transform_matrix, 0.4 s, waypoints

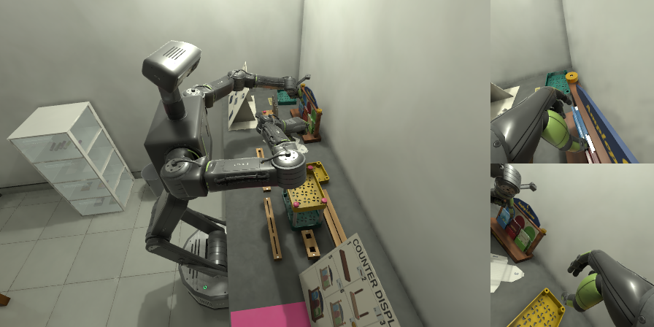R 482 117 248, 37 17 -91, 83 39 41, 39, tips 15 20 124, 23 74 125, 7 74 125, -10 40 66, -21 39 59. L 618 605 137, 47 5 -88, 5 -100 -3, 52, tips 15 -1 125, 15 -92 125, 6 -44 72, -10 -40 62, -21 -40 57. Base. Camera 243 -728 925, -1 72 -69, 99 -7 -8
right matrix: -0.427 0.826 0.369 0.482 0.904 0.389 0.174 0.117 0.000 0.408 -0.913 0.248; gripper: 0.039; thumb: 0.015 0.020 0.124; index: 0.023 0.074 0.125; middle: 0.007 0.074 0.125; ring: -0.010 0.040 0.066; little: -0.021 0.039 0.059
left matrix: 0.881 0.047 0.471 0.618 0.028 -0.999 0.046 0.605 0.473 -0.027 -0.881 0.137; gripper: 0.052; thumb: 0.015 -0.001 0.125; index: 0.015 -0.092 0.125; middle: 0.006 -0.044 0.072; ring: -0.010 -0.040 0.062; little: -0.021 -0.040 0.057
base: 0.000 0.000 0.000

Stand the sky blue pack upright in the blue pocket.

right ring: -0.010 0.040 0.065
left matrix: 0.881 0.046 0.471 0.539 0.028 -0.999 0.046 0.601 0.472 -0.027 -0.881 0.227; thumb: 0.015 -0.001 0.124; middle: 0.006 -0.044 0.074; ring: -0.010 -0.040 0.065; little: -0.021 -0.039 0.059
